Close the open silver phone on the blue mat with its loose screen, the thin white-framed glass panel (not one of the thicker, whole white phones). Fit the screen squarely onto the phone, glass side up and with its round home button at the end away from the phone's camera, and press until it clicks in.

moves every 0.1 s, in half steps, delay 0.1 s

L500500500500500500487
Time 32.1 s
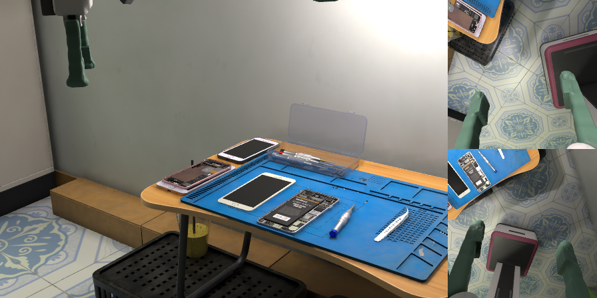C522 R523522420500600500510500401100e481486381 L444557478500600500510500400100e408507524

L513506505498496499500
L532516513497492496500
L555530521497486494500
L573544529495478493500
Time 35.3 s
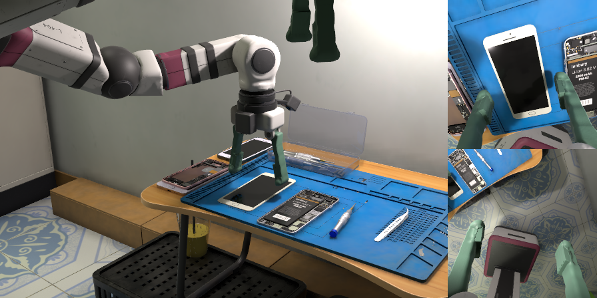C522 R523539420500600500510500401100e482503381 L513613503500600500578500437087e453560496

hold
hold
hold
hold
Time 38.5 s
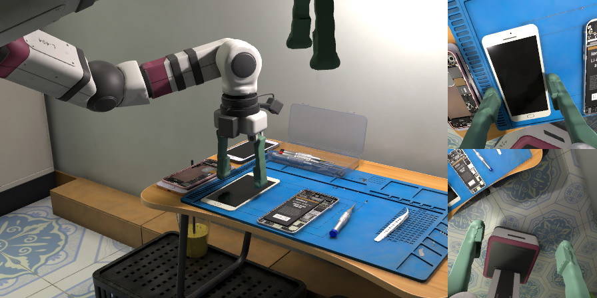C522 R523540420500600500510500401100e481503381 L505614504500600500579500439066e446567500

L500500500500500500521
hold
L501500498
hold
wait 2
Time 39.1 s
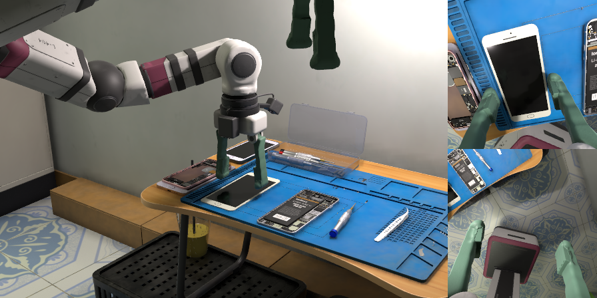C522 R523540420500600500510500401100e481503381 L505614504500600500579500439073e446567500

hold
hold
L500504500
L499512502500504500500
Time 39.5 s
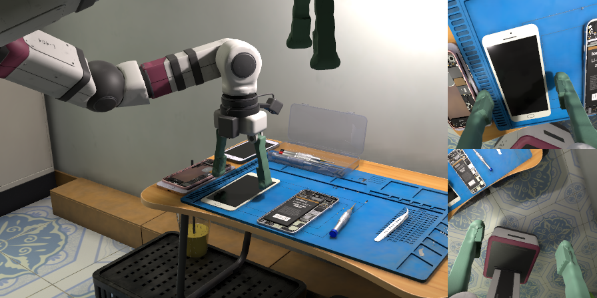C522 R523540420500600500510500401100e481503381 L505614504500600500579500439087e446567500

L499518502500506500500
L500520500
L498518499
L498514499
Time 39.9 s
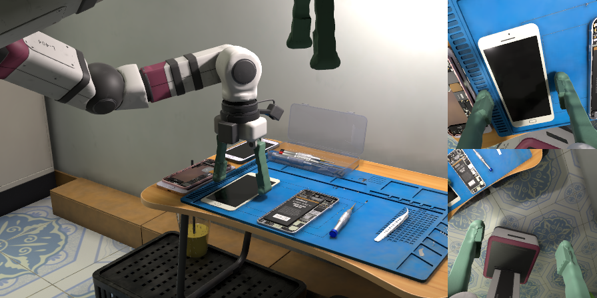C522 R523540420500600500510500401100e481503381 L505617504500600500578499437087e446568499

L500508500
hold
hold
L500508500498500499478
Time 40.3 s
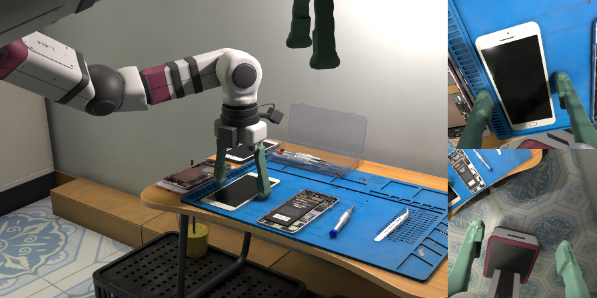C522 R523540420500600500510500401100e481503381 L505618504500600500578500437088e446568498

hold
L500508500498500499500
hold
hold
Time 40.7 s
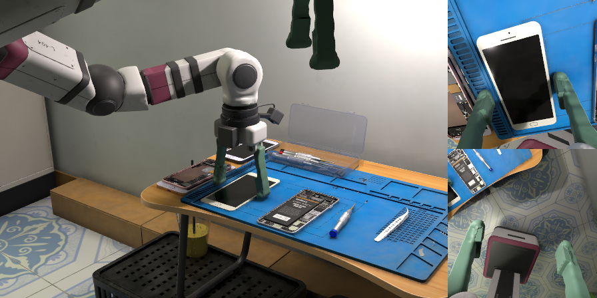C522 R523540420500600500510500401100e481503381 L505618504499600501578501437085e446568498

hold
R502502501 L505510496
L504510497
R502500501 L504506497
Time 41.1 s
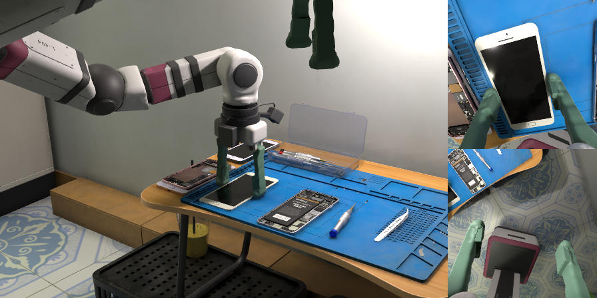C522 R523540420500600500510500401100e481504381 L505618504499600501578502437067e446568498

L502500496
L501492498
R500500500 L499482502
L499478502
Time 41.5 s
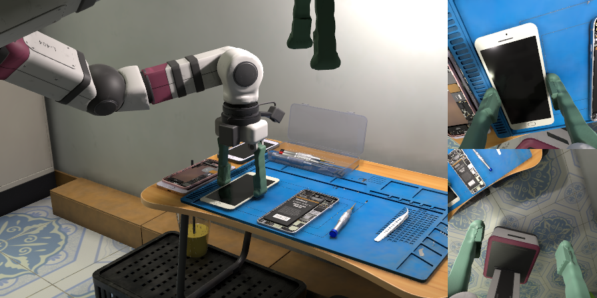C522 R523540420500600500510500401100e481503381 L506618504499600500578501437066e446568499

L500482500
L500488500
hold
hold
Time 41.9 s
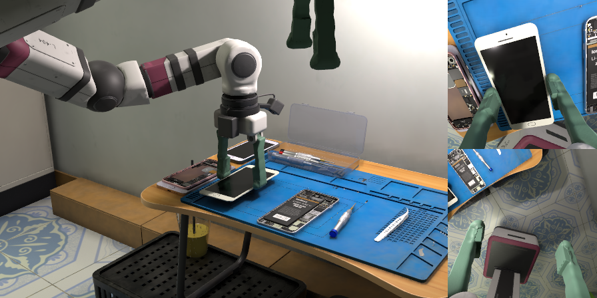C522 R523540420500600500510500401100e481503381 L505614504500600500578500437066e446567500

hold
L514498487
L530498471502500501500
L545496456
L555496446501500503500
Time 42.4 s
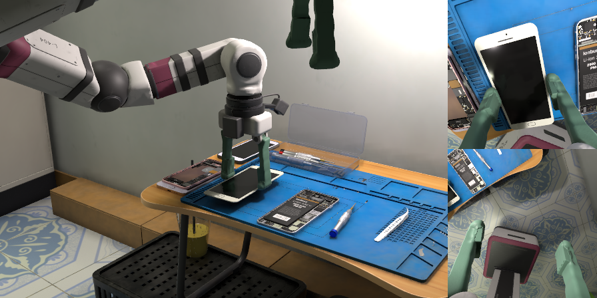C522 R523540421500600500510500401100e481503381 L507614502500600500578500437066e449566497

L559496441
L559496441
L554496447502502501500
L547498455
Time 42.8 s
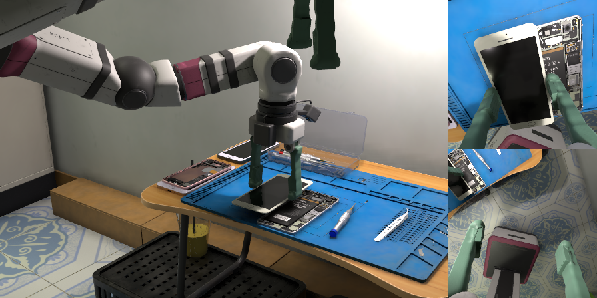C522 R523540420500600500510500401100e481504381 L521613489498600500578502437066e462562486

L533504468
L520510479
L510512490
L506510497
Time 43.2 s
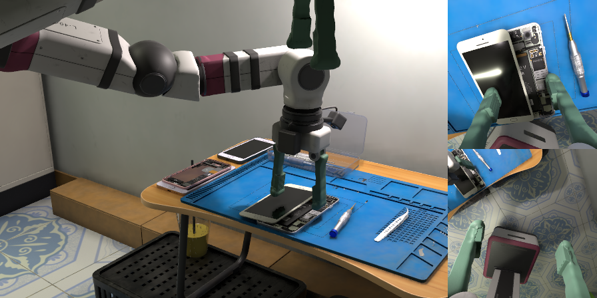C522 R523540420500600500510500401100e481503381 L529614481497600501577503437066e470555478

hold
hold
hold
L497500505499500497521
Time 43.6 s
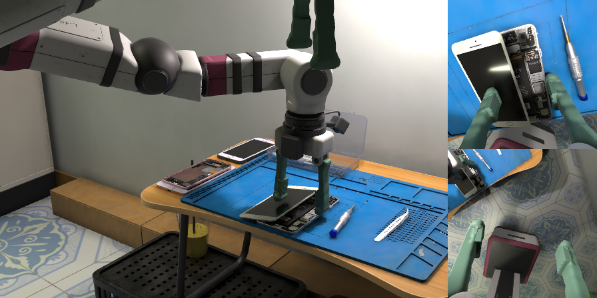C522 R523540420500600500510500401100e481503381 L529615481498600501577503437066e471554478

L494500511498500495500
L487500516497498494500
L479500518494498494500
L473500520494500494500
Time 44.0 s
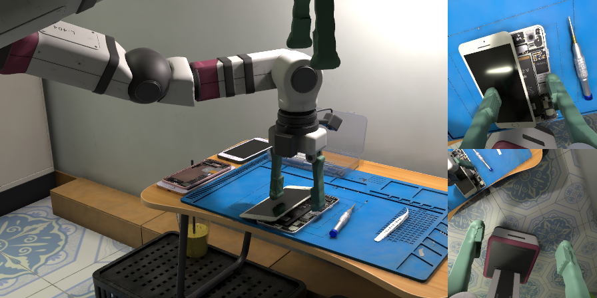C522 R523540420500600500510500401100e481503381 L527615483502600499578498437067e467558481

L475502521495502493500
L480506516494500494500
L485510510496500495500
L493512505
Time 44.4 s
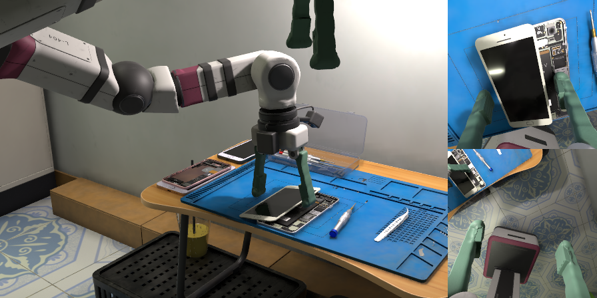C522 R523540420500600500510500401100e481503381 L522616487506600495577492437087e459564487

L500514500
L507510495
L512504491
L517504486
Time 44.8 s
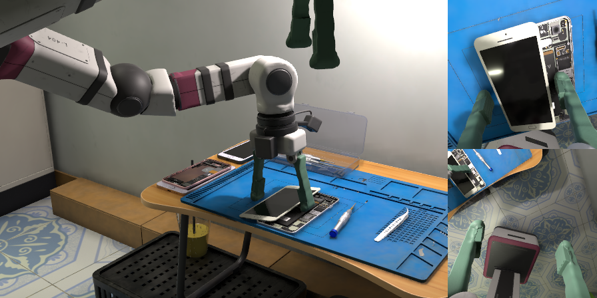C522 R523540420500600500510500401100e481503381 L523618487507600495577492437087e459565487

L518504485
L511502488501500503500
L505498496503500506500
R499500502 L496494503507500508500
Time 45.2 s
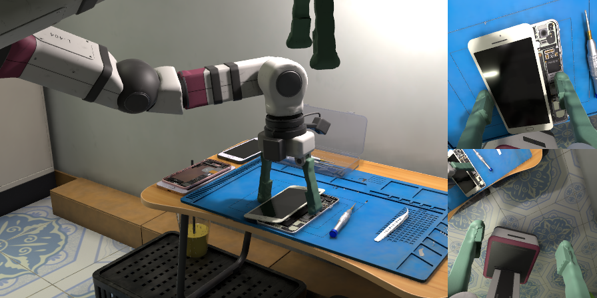C522 R523540420500600500510500401100e481504381 L525618485504600496577494437087e462563484

L491494509508500507500
L493496508
R500500500
R501500498
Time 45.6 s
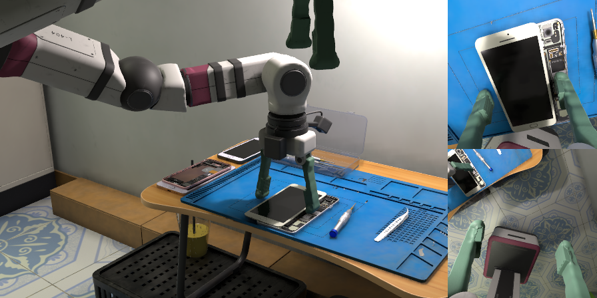C522 R523540420500600500510500401100e481503381 L524617486501600500577499437087e463562484

hold
L499500497501500503500
hold
L501502498501498503500
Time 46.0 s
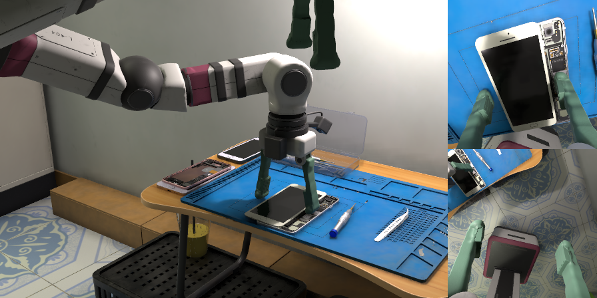C522 R523540420500600500510500401100e481504381 L524617486500600500577500437087e464562483

L501502498502498501500
hold
hold
L500500500500500500479
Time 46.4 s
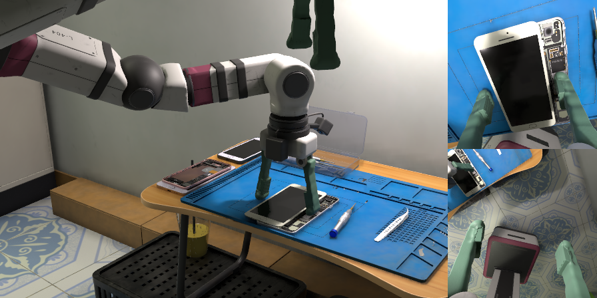C522 R523540420500600500510500401100e481504381 L524618485499600501578501437087e464561483

hold
hold
hold
hold
hold
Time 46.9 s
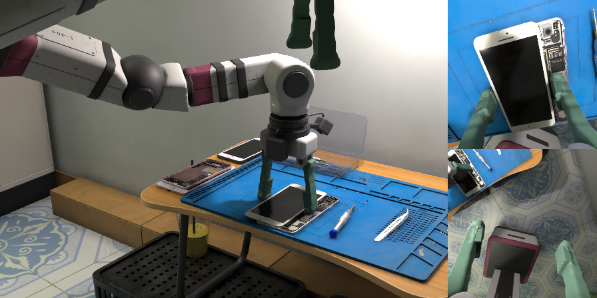C522 R523540420500600500510500401100e481504381 L524618485499600501578501437074e464561483

hold
hold
hold
L499498502500500500504
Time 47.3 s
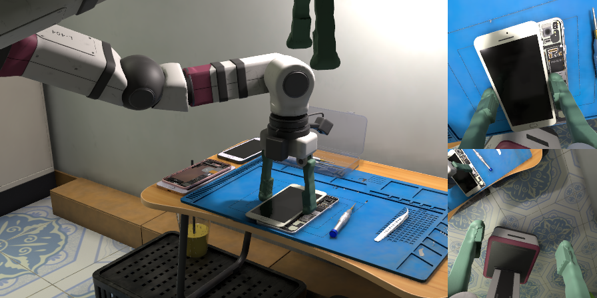C522 R523540420500600500510500401100e481504381 L524618485499600501578501437072e464561483

L499494502
L501486498498500499500
L501484498
L500490500
